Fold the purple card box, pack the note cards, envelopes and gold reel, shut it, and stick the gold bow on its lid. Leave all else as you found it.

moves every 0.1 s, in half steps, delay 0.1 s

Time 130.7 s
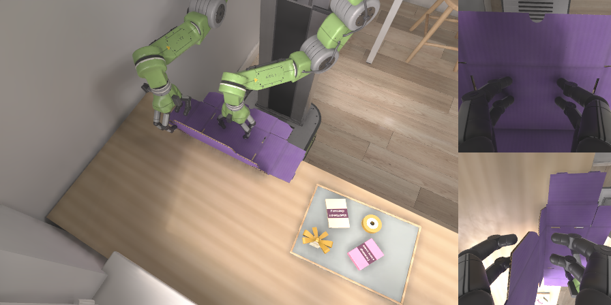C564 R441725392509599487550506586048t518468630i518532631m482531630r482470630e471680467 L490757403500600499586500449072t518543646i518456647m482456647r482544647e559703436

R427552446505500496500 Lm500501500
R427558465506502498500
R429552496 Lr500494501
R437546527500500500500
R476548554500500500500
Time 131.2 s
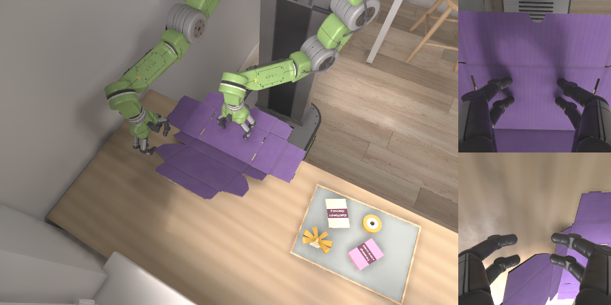C564 R420740382514599495551498586048t518468630i518532631m482531630r482469630e456676449 L490758403500600500586500449072t518543646i518456646m482456647r482545646e559703436

R517550570 Lr500493501
R538552576501500502500
R541552571
R531542555502500499500 Lr500492501
R522530539 Li500502501
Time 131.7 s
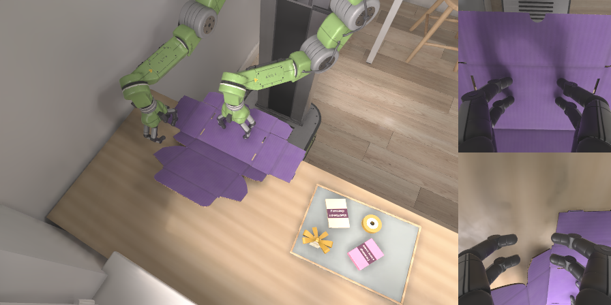C564 R425754400513599495551497586048t518468630i518532631m482531630r482469630e463686463 L490758403500600499586500449072t518543646i518456646m482456647r482545646e559703436

R511514520 Lm500500501
R504506507 Lr500492501
hold
hold
Lm500499500r500491501
hold
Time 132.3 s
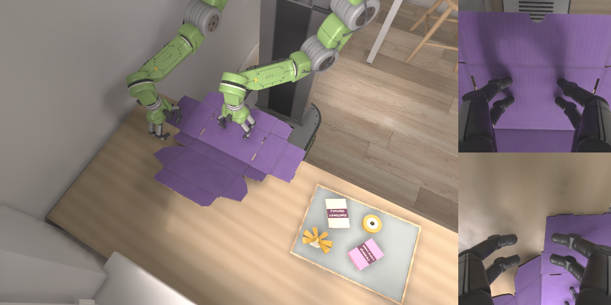C564 R427757404514599496551497586048t518468630i518532631m482531630r482469630e466688467 L490757403500600499586500449072t518543646i518456647m482456647r482545647e559703436

hold
R499500498 Lr500491500
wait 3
R523510488
R544516479 Lm500500499
R551494494494500500500 Li500503500
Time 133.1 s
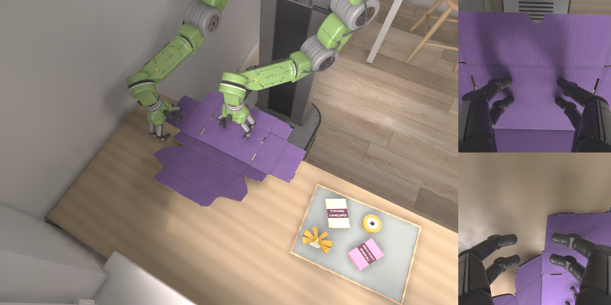C564 R429758403514599496551496586048t518468630i518532631m482531630r482469630e466689467 L490758403500600500586500449072t518543646i518456647m482456647r482545646e559703436

R551468513487500498500r500499501
R555458520486500496500
R559460514489500497500 Lm500500501r500490501
R563474494491500497500r500501500
R563490473491498497500
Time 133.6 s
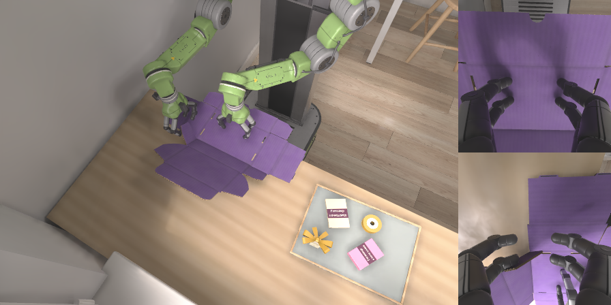C564 R442752404515598487551504586048t518468630i518532631m482531630r482467631e476690478 L490758403500600499586500449072t518543646i518456646m482456646r482545646e559703436

R557506462491498497500r500502499
R542514467491500497500
R492498507491500503500
R446476552489500510500e516492547 L503512503i500504501e503504501
R448472578487502517500 L503502501
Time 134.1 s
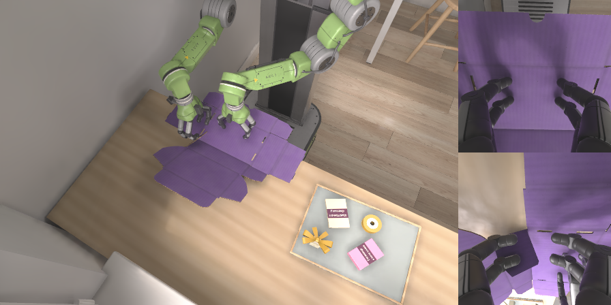C564 R454750399515596478550512586048t518468630i518532631m482531630r482469630e479692481 L490758403500600499586500449072t518543646i518455646m482456646r482544646e559703436

R482478586488502521500 L501488497
R536492583491504522500r500499500 L494482477
R578504577492504522500e559498626 L486484452i500499500r500503500e486494490
R596514573494504521500 L484494440i500497499r500507499e463492470
R595520569494504519500 L482502441r500508499
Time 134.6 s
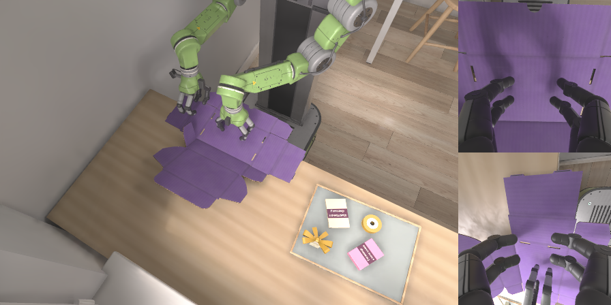C564 R455746420497595468549529582048t518468630i518532631m482531630r482469630e493691508 L488755397500600500586500449069t518543646i518459647m482456647r482536647e555702434

R589530565493504517500 L487516462
R583540559492504515500 L496528487
R563556544494502513500 L500526500r500501500
R541576527495502510500 L503522501
R515562501
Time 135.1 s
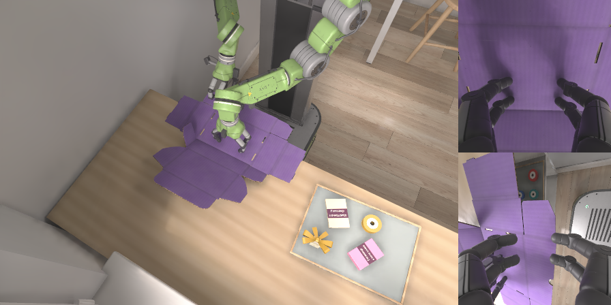C564 R476754435481591463546541578048t518468630i518532631m482531630r482468630e477686533 L485758389500600500586500449072t518544646i518456646m482457646r482544646e550701429

R496526480 L504522501m500498500r500499501
R485504469 Li500499501
R484500470 Lt500500501m500498501r500498502
R488500477 Lm500498501
R494500489
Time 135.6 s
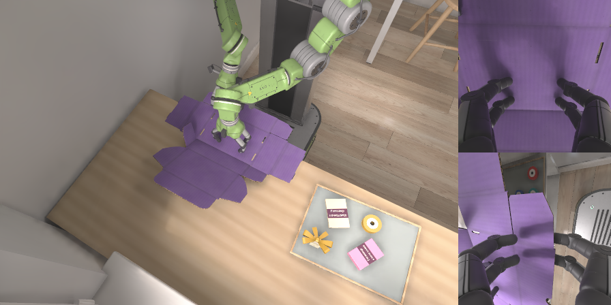C564 R477764432478590462546544577048t518468630i518532631m482531630r482468630e478690529 L485758389499600499586500449071t518543646i518456646m482457646r482545646e550701429

Lt500501500i500499501m500497501
hold
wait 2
R499500496 Lt500501500i500499502
R498502494 Lm500496501
hold
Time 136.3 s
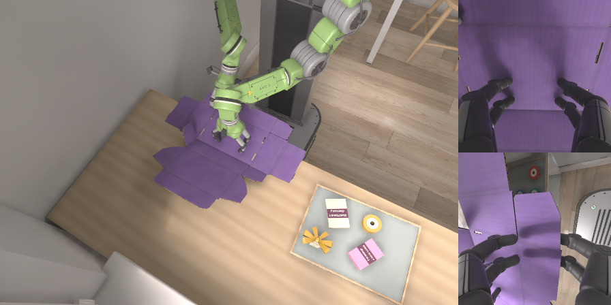C564 R476763431478590462546544577048t518468630i518532631m482531630r482468630e479691529 L485758389499600499586500449072t518544647i518456646m482457647r482544646e550701429

Lr500498502
Lt500499500i500498501
hold
R499492496502500499500 Lm500497500
R498470494505500496500e508502499
R495452491506498494500e518512496 Le503506501
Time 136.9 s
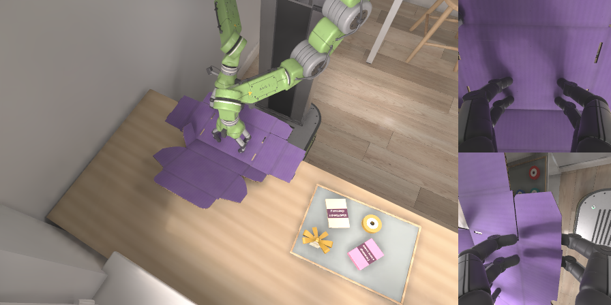C564 R476763430478590462546544578048t518468630i518532631m482531630r482468630e479691528 L485757389499600499586500449072t518544647i518456647m482456647r482544647e550701429

R490446482506498494500e525518485 Li500498500m500497499e503502501
R484448472506500494500i500499499e528520470 Lm500498499e503500503
R479456463506500492500e527516453 Lm500501500r500498501
R476464453506498492500i500497498m500495498e525514441 Lm500502500
R471478446506498494500i500496498 Lm500503500
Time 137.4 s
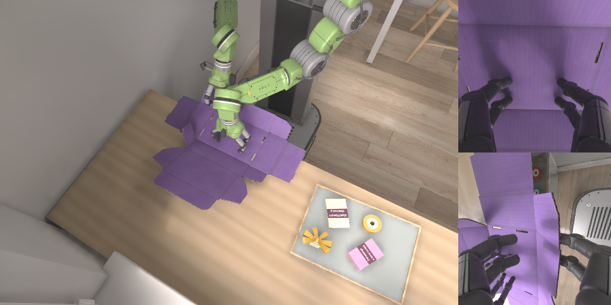C564 R474752427484593466547538580050t518468630i518534632m482535632r482468630e485695523 L485757389500600499586500450072t518544647i518456646m482453646r482544647e550701429

R470490442506500494500i500495498m500493497
R471504444506500494500m500493498 Li500498501m500503500
R471516446504500494500i500495498m500493498
R473528452504500494500i500495499
R484524470i500494499
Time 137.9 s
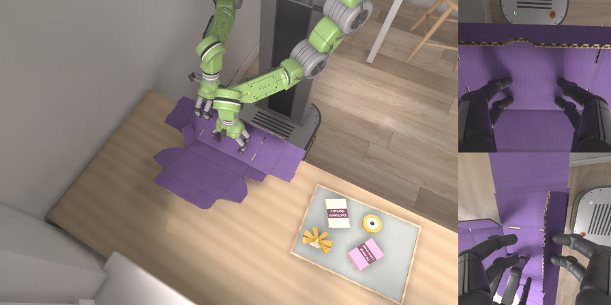C564 R466750413491595471549530582049t518468630i518534630m482532630r482468630e487699506 L485758388500600499587500450072t518544647i518456646m482456646r482544647e550700429

R505496509499500503500m500498500
R521476544494500508500i500494501m500499501 Lr500498501
R520480567494500508500m500501501
R507496578494502508500i500499501m500502501 Li500499502
R484512577496502506500i500501501m500502501
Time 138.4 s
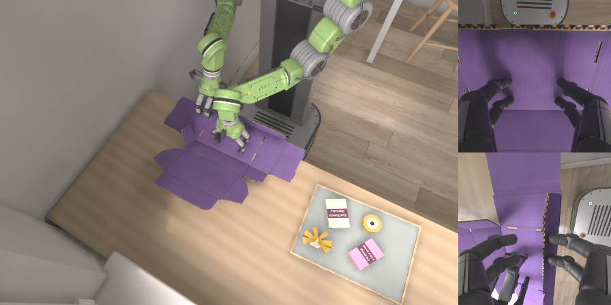C564 R467748418488594469548532582044t518468630i518528630m482529630r482468630e488697513 L485758388500600499587500450072t518544647i518455646m482456646r482544646e550701429

R463520567i500503501m500502501
R448522551503498495500i500503500e564500508 Le505502503
R444518535505498490500m500501500 Li500499501m500499500
R467510515m500501500
R490504501i500501500
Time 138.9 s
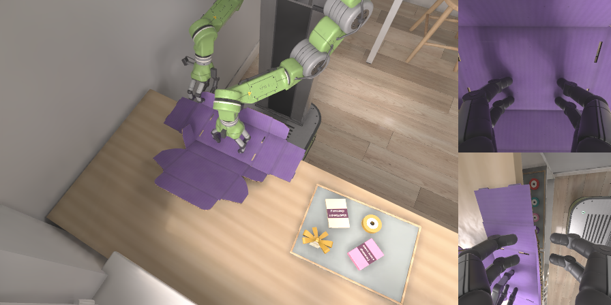C564 R457752435490594468548532582047t518468630i518531630m482531631r482468630e501695522 L485758388499600499587500450072t518544647i518456647m482456646r482544646e550700429

hold
R499500498
hold
hold
R487496479501498497500
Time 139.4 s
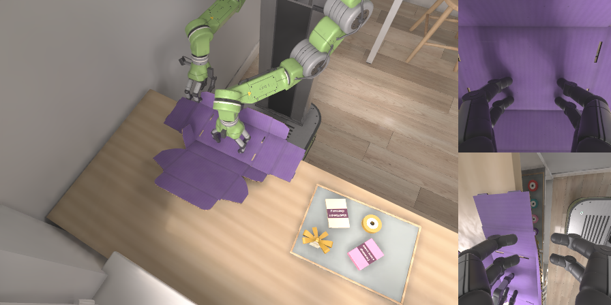C564 R456752435490595469548532582047t518468630i518531630m482531631r482468630e501695521 L485758388499600499587500450072t518544647i518456647m482456646r482544646e550700429

R470488453502494493500
R470488434503494489500
R480490427502494487500
R501494426503496484500
R523498429503498484500
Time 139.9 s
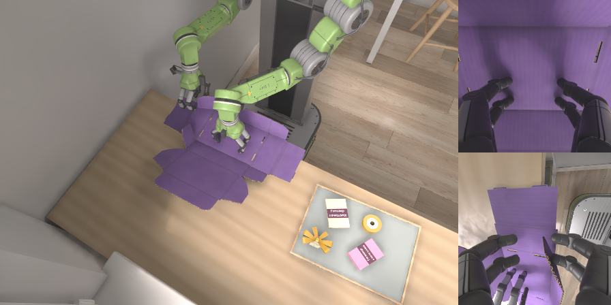C564 R452750425497595470547528584047t518468630i518531630m482533631r482468630e493699506 L485758388499600499587500450072t518544647i518456647m482456646r482544646e550700429

R545502445503498484500 Lr500497501
R558504466501498485500m500498499
R528500503502502499500
R480494542504508520500m500498500
R452494565506512530500 Li500500501
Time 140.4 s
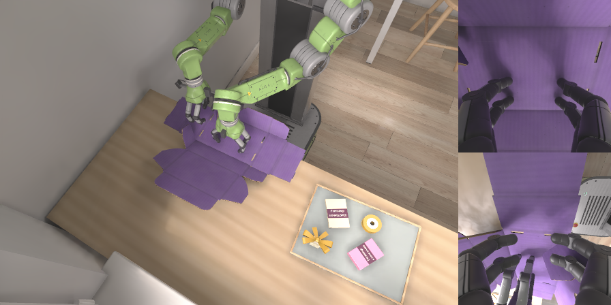C564 R460750413508596473548520585047t518468630i518531630m482531630r482468630e487700498 L485758388499600500587500450072t518544647i518456647m482456646r482544646e550700429

R445494569506514532500
R449500563505520528500m500501500
R455510553501526523500 Li500500501
R461516542497530518500 Li500500501
R466518537494534515500 Li500501500
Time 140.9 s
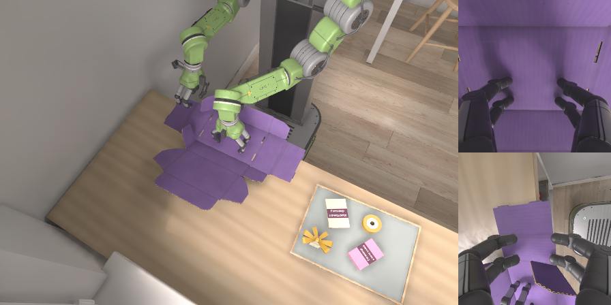C564 R447749430480595477556530578047t518468630i518531630m482531630r482468630e494698511 L485758388499600499587500450072t518544647i518456647m482456646r482544646e550700429

R469520534494536513500
R470522531494536513500
R472528530496534512500
R474538530495532510500 Lr500497502
R481544519496522508500 Li500501501
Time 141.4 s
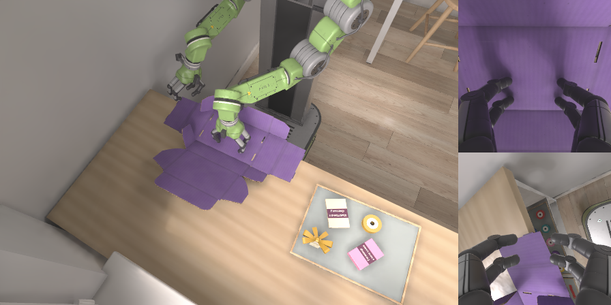C564 R438755439463591482573541554047t518468630i518531630m482531630r482468630e499698518 L485758388500600499587500450072t518544647i518455646m482456646r482544646e550700429

R492544507 Lt500501500
R493530492501502502500
R487510479 Lm500500501
R482500472
R482498470
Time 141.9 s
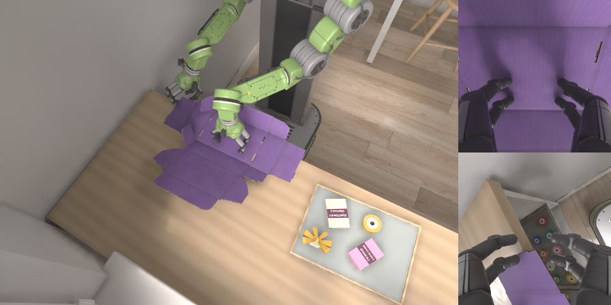C564 R434764441458589484577545546047t518468630i518531630m482531630r482468630e498700516 L485758388500600499587500450073t518544647i518456646m482456646r482544647e550700429

R483472480503500497500 Li500501501r500496501
R485436494507498496500
R498422494509494491500
R512422485507492483500
R521434476503490476500
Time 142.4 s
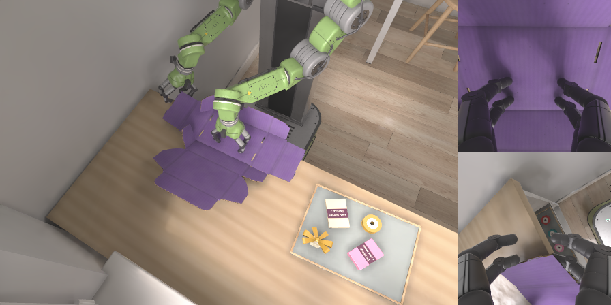C564 R431752437461591487577540549047t518468630i518531630m482532630r482468630e495700510 L485758388499600499587500450073t518544647i518456646m482456647r482544647e550700429

R525448473499486473500m500499500
R528462470500480475500 Li500502501
R529472467499474477500 Lm500501500
R531480466497472478500
R530484465495472479500
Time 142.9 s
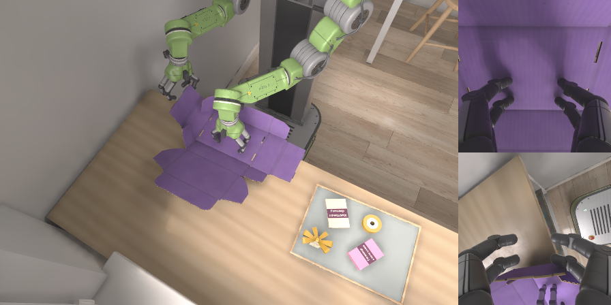C564 R438739430484597483575523562047t518468630i518531630m482532631r482468630e491698501 L485758388499600499587500450073t518544647i518456646m482456647r482544647e550700429

R532488464490472478500
R535492461488470477500m500498500
R539502458493470479500
R542516454500470481500
R544524454506476485500 Lm500500499
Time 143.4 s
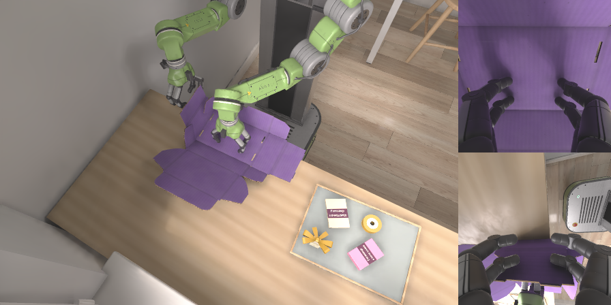C564 R447737421507596475561516578047t518468630i518531630m482532631r482468630e486697495 L485758388499600499587500450073t518544647i518456647m482456647r482544647e550700429

R540524457508484493500
R535520465506492498500
R528514476504498501500 Lm500499500r500495500
R516508486505502503500
hold
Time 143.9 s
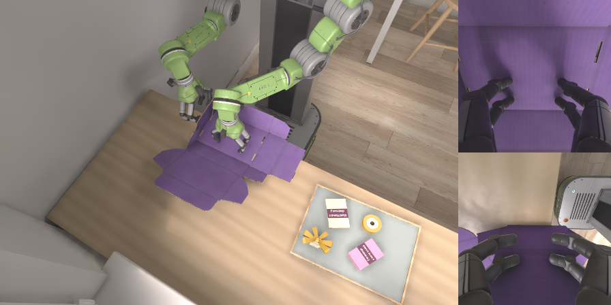C564 R459742410519597483548507588047t518468630i518531630m482531630r482468630e482698487 L485758388500600499587500450073t518544647i518456646m482456646r482545646e550700429

R501502497 Lr500495501
Lt500499499
Rt500499501i500502502m500502502r500499502 Li500503499m500502498r500494499
R471498514503502503500t500496507i500507510m500509511r500493510 Lt500494493i500507491m500507491r500491491
R432496535509502508500t500490514i500509515m500513518r500492515 Lt500491489i500513485m500512485r500487485
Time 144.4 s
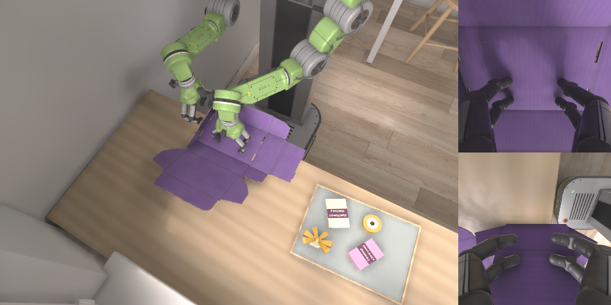C564 R459742410518597484548506587048t518468631i518532631m482531630r482468631e482698487 L485758388499600500587500450072t518544646i518456646m482456646r482545646e550700429

R413498548515502514500t500490513i500506511m500512515 Lt500488488i500512491m500508491r500490491
R408498552518500517500i500505507m500510510r500495507 Lt500483495i500514498m500513498r500488498
R416474545516500522500t500496503m500502502 L502490506t500482496i500522495m500522495r500479495
R428440530510502524500t500499501i500502501m500498498 L503472503t500483495i500527490m500527490r500473490e500500500
R461416511503502520500m500496497 L515454493501512502500t500511503i500493497m500494497r500506497e506500498
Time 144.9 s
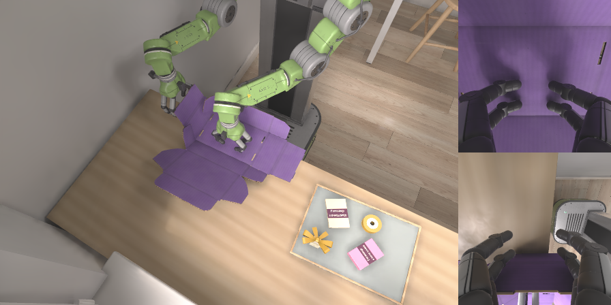C564 R437740421506600495548501588071t518456646i518544647m482548650r482457646e479694484 L486760389501600500586500449031t518524634i518477634m482477634r482524634e551701430

R500406494495500510500m500498498 L533438478501528504500t500514500i500482501m500482501r500518501e514500497
R544426475494498500500e499480498 L551432468502542506500i500481502e520494497
R581460458494498494500e510480499 L561432461503552508500e511496496
R601480449493500492500e513484500 L561442454501558508500r500503500
R607486449495500491500e512488498 L556458452500558506500e506502494
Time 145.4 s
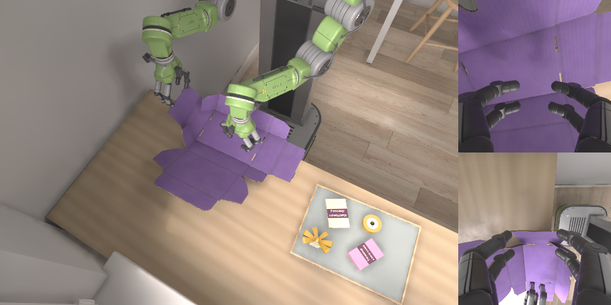C564 R441721417499600492548508587072t518456647i518544646m482544647r482456647e479686483 L495743383496600502568504427046t518532632i518470631m482470631r482531631e555700429

R605490448494500489500e507498489 L550476447499558504500t500499499
R603496449494500487500 L544490443497558505500e502494474
R591526457496498487500 L544500441496558506500e503490478
R571566468497498486500e502520493 L542504442495556504500e501500472
R552596478501500485500 L542508442495556504500
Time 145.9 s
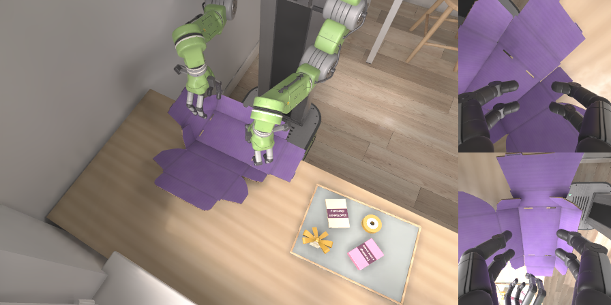C564 R469721403508599488548507587072t518456647i518544646m482544647r482456647e481687480 L508738368491599505518506402047t518531631i518469631m482469631r482531631e557699424

R537606485501500485500 L539508441496556506500
R523614492501500489500 L538520443496556506500
R512616498500502494500 L537536447496556506500
R506594500 L530560465497544503500
R503562501 L518584484500530500500
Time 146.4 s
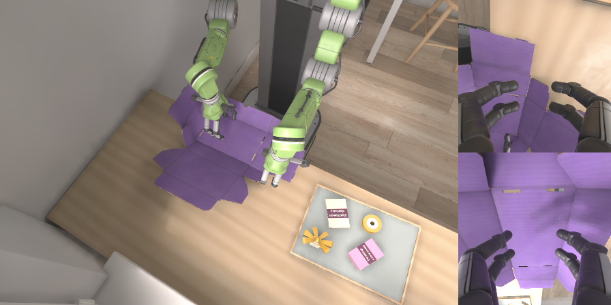C564 R478750399518598491548499587072t518456647i518544646m482544647r482456647e482696480 L519743351489599508465503406047t518531631i518469631m482469631r482531631e557701414

R499534503e501530504 L509572495500516500500e502506499
R500524506 L503540501498506501500
R500526506 L499516503
Ri500497502 L498504501
L498500501499500498500
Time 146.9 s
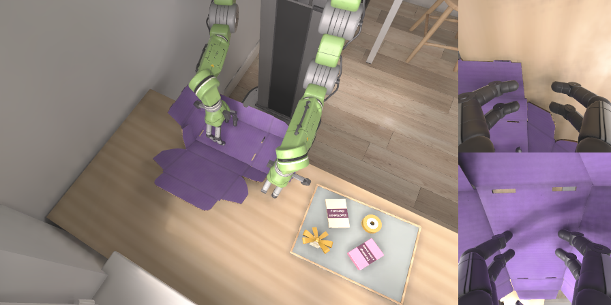C564 R479757398517598490549500587073t518457646i518546645m482544647r482456647e482700480 L521757349489599510451504413047t518531631i518469631m482469631r482531631e558703413

Rt501498501
Ri500496503
L484508508
Ri500495503 L463516521
Ri500495503 L463500535497500505500
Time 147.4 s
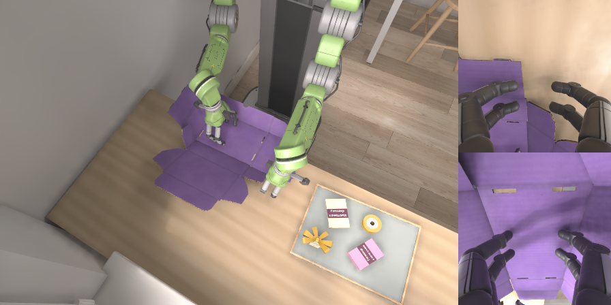C564 R479757398517598490549500587073t518457647i518546646m482544647r482456647e482700480 L520758350490599510451504413047t518531631i518469631m482469631r482531631e557703414

L479472545495500510500
Rt501497500i500494503 L486456553496500512500
L483454556496500514500
L466468549497502511500
Rt500497500i500494502 L446486541499502509500r500499499
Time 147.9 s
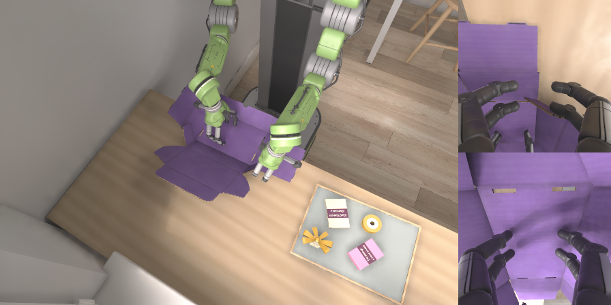C564 R479757398518598491548499588073t519456647i518545646m482544647r482456647e482700479 L513751362482598505452496413047t518531631i518469631m482469631r482532631e560705425

R497526505 L439502531499500509500
Ri500494502 L441516524501500508500r500499499
L483508506503492501500
L539488485508478491500
L566472478511464484500
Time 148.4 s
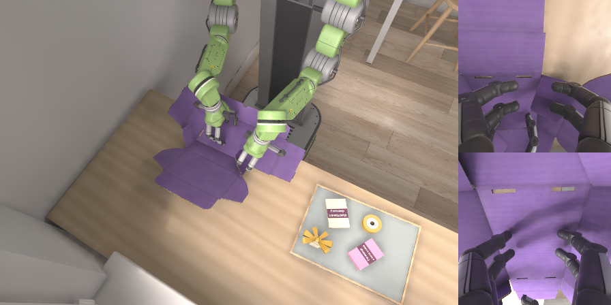C564 R479757398518598491549499587073t518456646i518545647m482544647r482456647e482700479 L501751370476597504454492412047t518531631i518469631m482469631r482531630e560706428

L564462483517454482500
Rt501498501i500493502e503506514 L549460490521448482500r500500501e494484475
Re503508514 L534462493521444482500e491472473
L510468486525444479500
L489478479530448475500
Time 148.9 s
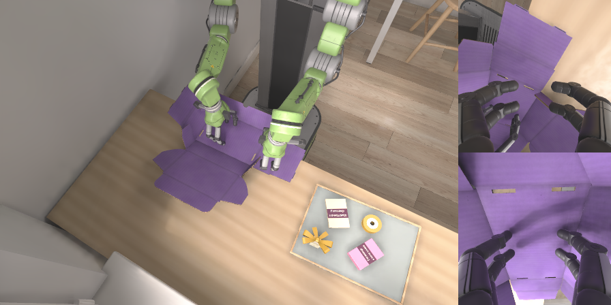C564 R479756398518598491549499587073t518456647i518545647m482544647r482456647e482700479 L516741367487599511496511401047t518531631i518469631m482469631r482531631e560701424

L468488467531454473500
L454494456532456470500
L451498455534458470500
L454498458533460472500
Ri500492501e503508514 L458498463528464476500e445410405
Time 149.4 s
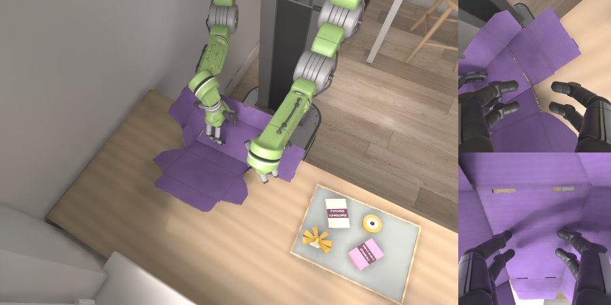C564 R479756398518598491549499587073t519456647i518545647m482544647r482456647e482700479 L510738359501594535540532414047t518531631i518469631m482469631r482531631e546682401

L464500468521470480500
Rt500497500 L475500477514480485500
L491500491506490494500
L497502499
Ri500491502
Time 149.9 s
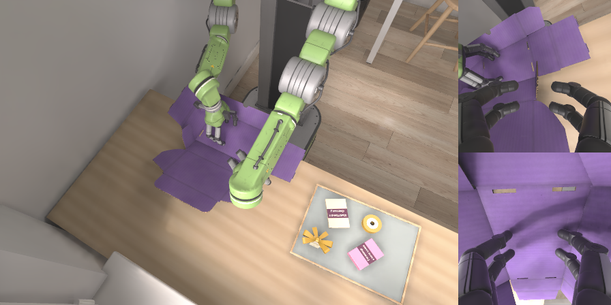C564 R479757398518598491549499587073t518457646i518545646m482544647r482456647e482701479 L501736352506583556567538437047t518531631i518469631m482469631r482531631e535664381

Ri500491502
Ri500491502
hold
Ri500490502 L497504499
hold
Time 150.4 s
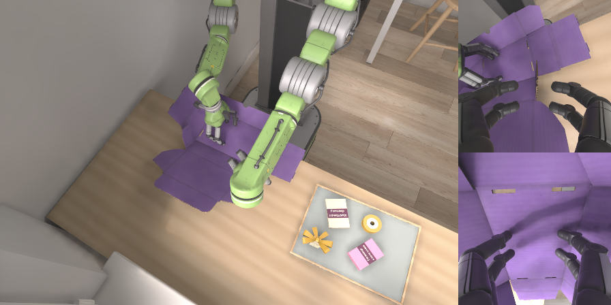C564 R479757398518598491549499587073t518456646i518545646m482544647r482456647e482701479 L501737352505583555567538436047t518531631i518469631m482469631r482531631e535665382

hold
L497500499
hold
Rt501497501 Li500501500m500501500r500499500
L500514506499498496500t500496500i500505500m500505500r500495500
L499532517499496492500
Ri500489501 L497538522499496490500t500495500i500505500m500505500r500495500
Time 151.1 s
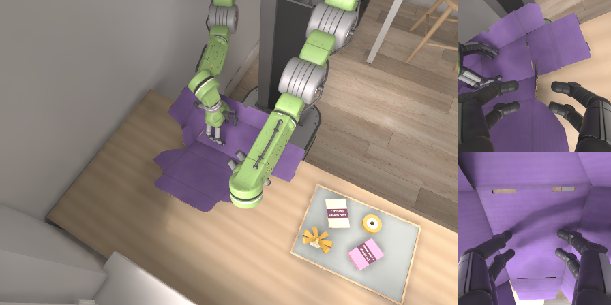C564 R479756398518598491549499587073t518456647i518545647m482544647r482456647e482701479 L501738352506583555568537437044t518530631i518470631m482470631r482530631e534666382

L498534520t500495500i500505500m500505500r500495500
L502528518499500496500i500505500m500505500r500495500
L501524516i500505500m500505500r500495500
Rt501498500 L500522513t500498500i500505500m500505500r500495500
L502524512t500497500i500505500m500505500r500495500
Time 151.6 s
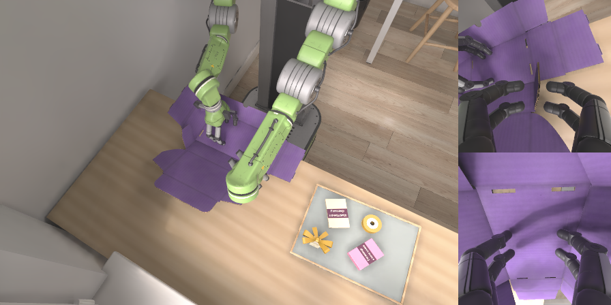C564 R479756398518598491549499587073t518456647i518544646m482544647r482456647e482701479 L501747358510583554571533437030t518524631i518478631m482478631r482522631e534671385

Ri500489501 L501516508t500496500i500505500m500505500r500495500
Lt500496500i500505500m500505500r500495500
Lt500496500i500505500m500505500r500495500
Lt500496500i500505500m500505500r500495500
L500502500t500496500i500505500m500505500r500495500
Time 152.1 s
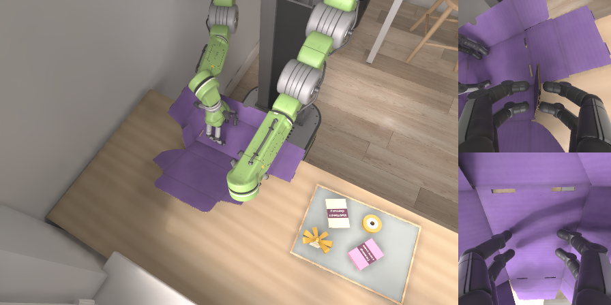C564 R479757398518598491549499587073t519456646i518544646m482544647r482456647e482701479 L501750360510583554571533437017t518518631i518485631m482485631r482515631e535674387

Lt500496500i500505500m500505500r500495500
Lt500495500i500505500m500505500r500495500
Lt500495500i500505500m500505500r500499500
Rt500499500 L498500501t500495500i500505500m500505500
Lt500495500m500501500
